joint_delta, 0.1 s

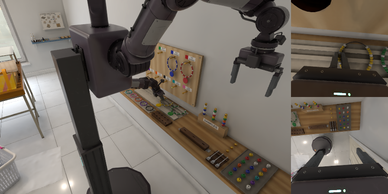R joints 4 139 -11 100 -74 47 100, 370 -506 522, 0 0 -100, 0 -100 0, 110. L joints 12 2 -1 64 -3 -46 3, 606 232 24, 50 0 -86, -1 -100 0, 9. Torso joints 881. Base. Camera -214 -731 793, 48 71 -51, 82 -57 -2

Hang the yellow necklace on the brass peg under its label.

L491501500520500489500491 B500500500
